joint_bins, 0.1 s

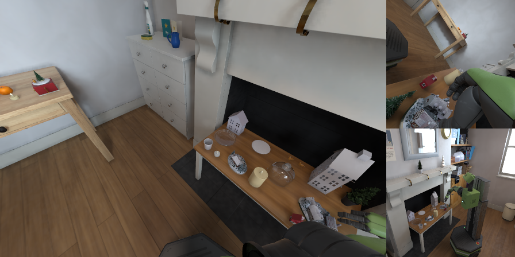R joints -52 66 29 91 19, 96 -634 124, 42 -1 -91, 58 77 26, 46, tips 15 16 124, 24 77 126, 6 77 125, -10 40 66. Torso joints 463. Base. Head -14 45. Camera 129 -21 751, 69 -17 -70, -25 -97 0

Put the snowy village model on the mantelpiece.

128 128 127 129 128 121 128 128 128 128 128 128 128 128 128 128 128 128 120 128 128 128 128 128
